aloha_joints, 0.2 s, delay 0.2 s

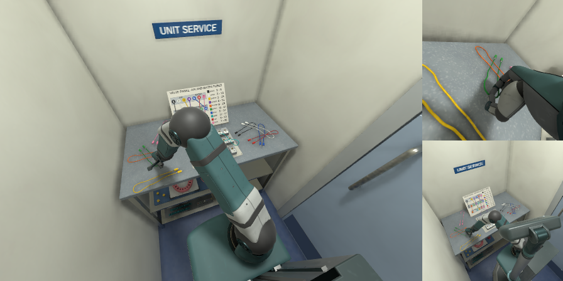R joints -28 38 111 -6 10, 553 290 28, -4 10 -99, 94 35 0, 0, tips 17 38 106, 19 51 108, 7 43 65. Torso joints 639. Base. Head -19 47. Camera 15 148 740, 65 -22 -73, -32 -95 0
[-0.495, 0.661, 1.934, -0.105, 0.175, 0.00, 0.017, 0.038, 0.106, 0.019, 0.051, 0.108, 0.007, 0.043, 0.065, 0.639, 0.000, 0.000, 0.000, -0.327, 0.820]

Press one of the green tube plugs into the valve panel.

[-0.495, 0.444, 2.030, 0.015, 0.174, 0.00, 0.018, 0.042, 0.104, 0.020, 0.046, 0.105, 0.007, 0.044, 0.064, 0.639, 0.000, 0.000, 0.000, -0.327, 0.820]
